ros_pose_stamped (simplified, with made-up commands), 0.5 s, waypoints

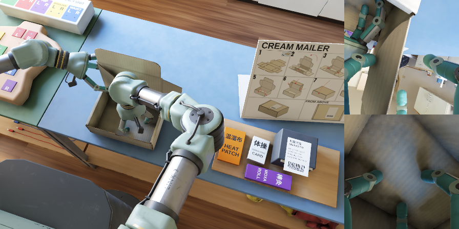R 485 -44 18, -1 1 -100, -18 98 1, 65, tips 0 -40 147, 35 21 147, -34 21 147. L 582 53 142, 25 -84 -48, 51 53 -67, 77, tips 0 45 147, 42 -27 147, -38 -22 147. Base. Camera 166 -278 921, 39 11 -92, 29 -96 1
right_pose: {position: {x: 0.4851, y: -0.0443, z: 0.0178}, orientation: {x: 0.091, y: -0.996, z: -0.005, w: 0.003}}
right_gripper: {position: 0.0650}
right_thumb: {thumb_x: 0.0000, thumb_y: -0.0405, thumb_z: 0.1469}
right_index: {index_x: 0.0353, index_y: 0.0208, index_z: 0.1471}
right_middle: {middle_x: -0.0345, middle_y: 0.0206, middle_z: 0.1467}
left_pose: {position: {x: 0.5816, y: 0.0528, z: 0.1420}, orientation: {x: 0.175, y: 0.841, z: -0.449, w: 0.244}}
left_gripper: {position: 0.0770}
left_thumb: {thumb_x: 0.0000, thumb_y: 0.0449, thumb_z: 0.1468}
left_index: {index_x: 0.0425, index_y: -0.0268, index_z: 0.1468}
left_middle: {middle_x: -0.0384, middle_y: -0.0222, middle_z: 0.1466}
base: {forward: 0.0000, left: 0.0000, turn_left: 0.000}

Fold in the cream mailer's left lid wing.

right_pose: {position: {x: 0.4833, y: -0.0445, z: 0.0021}, orientation: {x: 0.092, y: -0.996, z: -0.003, w: 0.001}}
right_gripper: {position: 0.0707}
right_thumb: {thumb_x: 0.0000, thumb_y: -0.0389, thumb_z: 0.1466}
right_index: {index_x: 0.0363, index_y: 0.0237, index_z: 0.1480}
right_middle: {middle_x: -0.0415, middle_y: 0.0246, middle_z: 0.1487}
left_pose: {position: {x: 0.5355, y: 0.1403, z: 0.1526}, orientation: {x: 0.146, y: 0.846, z: -0.445, w: 0.256}}
left_gripper: {position: 0.0727}
left_thumb: {thumb_x: 0.0000, thumb_y: 0.0441, thumb_z: 0.1468}
left_index: {index_x: 0.0378, index_y: -0.0215, index_z: 0.1468}
left_middle: {middle_x: -0.0388, middle_y: -0.0224, middle_z: 0.1466}
base: {forward: 0.0001, left: 0.0001, turn_left: 0.000}
